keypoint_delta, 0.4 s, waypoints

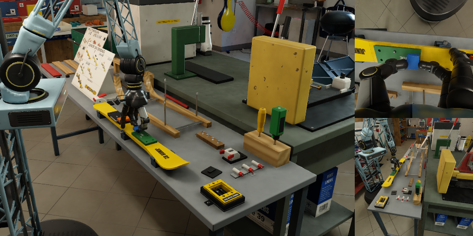R -171 648 1374, 5 99 -11, -55 12 82, 22, tips 0 -26 158, 30 95 177, 0 20 159, -30 96 176. Base. Camera 722, 0 40 92, 100 0 0

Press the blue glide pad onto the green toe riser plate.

R500507500493501510508498487t500513493i500501499m500479488r500499501 B500500500
